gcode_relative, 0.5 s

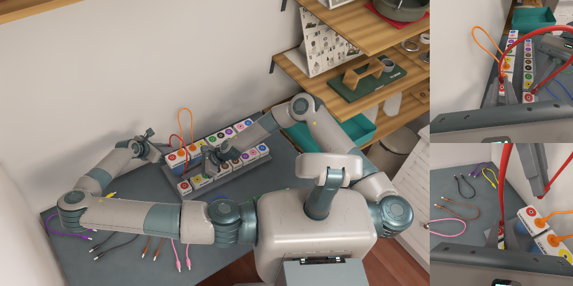R 500 353 137, 6 69 -72, 100 -8 0, 12. L 584 421 213, 52 -53 -66, -71 -70 0, 13. Base. Camera -462 338 1559, 62 -6 -78, -6 -100 3

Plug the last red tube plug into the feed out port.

T1 G91 G1 X-0.1 Y1.3 Z-25.7 A0.0 B0.0 C0.0 S0.0
T2 G91 G1 X6.2 Y-4.4 Z-31.0 A0.0 B0.0 C0.0 S0.0
